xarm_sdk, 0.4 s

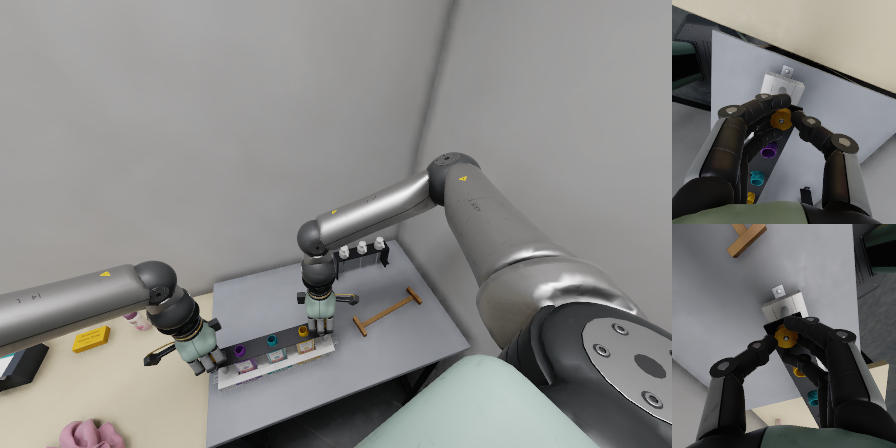R 446 -192 990, -1 0 -100, -86 51 1, 20, tips 0 -16 144, 23 9 144, 0 21 147, -23 3 142. L 510 92 989, 0 0 -100, 100 2 0, 20, tips 0 17 144, 23 -2 142, 0 -21 147, -23 -7 144. Base. Camera 132 -44 1660, 64 -39 -66, -52 -86 0
right.set_servo_cartesian([446.1, -191.6, 989.9, 179.3, -0.3, -120.7])
right.set_gripper_position(132)
right.move_thumb(0.0, -16.3, 143.7)
right.move_index(23.0, 9.2, 144.2)
right.move_middle(0.0, 21.0, 147.4)
right.move_ring(-23.0, 2.7, 142.0)
left.set_servo_cartesian([509.9, 92.3, 989.3, 179.9, 0.0, 91.4])
left.set_gripper_position(136)
left.move_thumb(0.0, 16.9, 143.9)
left.move_index(23.0, -1.7, 141.5)
left.move_middle(0.0, -21.0, 147.1)
left.move_ring(-23.0, -7.2, 143.7)
base.move(0.0, 0.0, 0.0)

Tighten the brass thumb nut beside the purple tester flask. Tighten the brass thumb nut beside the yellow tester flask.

right.set_servo_cartesian([445.7, -194.3, 990.9, 179.7, -0.3, -171.3])
right.set_gripper_position(32)
right.move_thumb(0.0, 2.5, 134.8)
right.move_index(23.0, 4.2, 142.2)
right.move_middle(0.0, -0.9, 139.4)
right.move_ring(-23.0, 5.2, 141.9)
left.set_servo_cartesian([509.7, 89.4, 990.7, 179.6, 0.0, 41.6])
left.set_gripper_position(34)
left.move_thumb(0.0, -1.8, 135.0)
left.move_index(23.0, -3.4, 142.0)
left.move_middle(0.0, 1.0, 139.1)
left.move_ring(-23.0, -4.2, 142.6)
base.move(0.0, 0.2, 0.0)
